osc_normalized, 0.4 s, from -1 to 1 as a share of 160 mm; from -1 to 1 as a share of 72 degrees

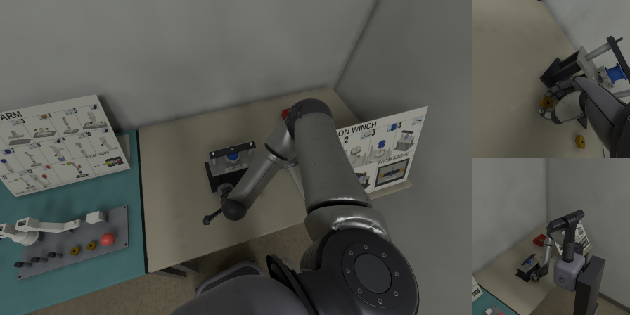R 385 -103 22, 0 0 -100, 99 -15 0, 18, tips 13 25 104, 20 55 105, 5 56 105, -8 34 52. Base. Head -24 57. Camera 115 -30 743, 49 -22 -84, -41 -91 0

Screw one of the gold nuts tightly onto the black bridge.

[0.000, 0.005, 0.068, 0.000, 0.000, 0.000, 0.93, 0.000, 0.000, 0.000, 0.000, 0.000, 0.000, 0.000, 0.000, 0.000, 0.000, 0.000, -0.013, 0.000, 0.000, 0.000, 0.000, 0.000]
